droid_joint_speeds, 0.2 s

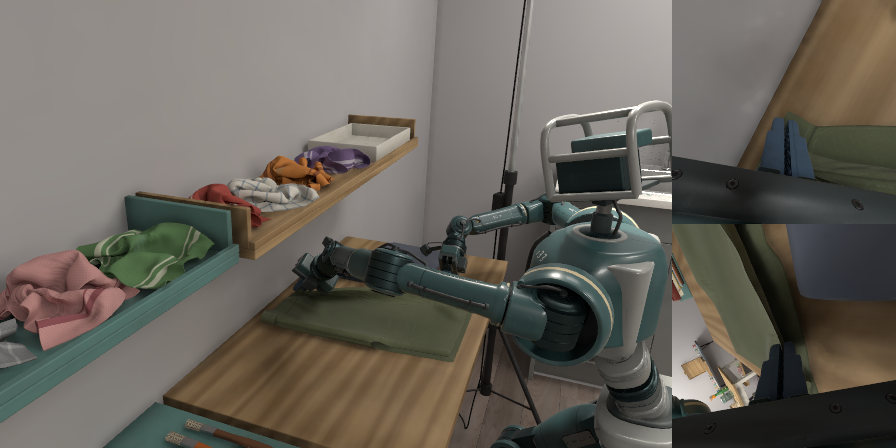R joints 85 60 -95 110 -49 55 22, 399 -117 830, -13 76 -64, 11 -63 -77, 3. L joints 98 14 -117 59 -105 34 -7, 735 77 832, 71 -17 -68, -68 -40 -62, 3. Torso joints 247. Base. Camera -111 1175 1509, 52 -79 -33, -83 -55 1

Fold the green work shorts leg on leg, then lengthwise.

[-0.02, 0.01, 0.00, -0.02, 0.01, 0.01, -0.04, 0.98, -0.01, -0.01, 0.00, -0.01, 0.00, -0.02, -0.05, 0.98, 0.000, 0.000, 0.000, 0.00]
